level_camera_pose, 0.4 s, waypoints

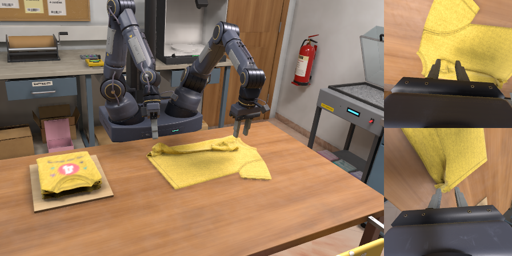R -101 596 1195, 14 87 -47, 10 -48 -87, 33. L 225 561 1194, -5 100 8, -86 0 -51, 36. Base. Camera 672, 3 42 91, 100 -7 0
R475649549514587453510452413033 L556640549495600508414500449036 B500500500

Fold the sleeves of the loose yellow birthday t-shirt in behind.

R472651557532579447541438433033
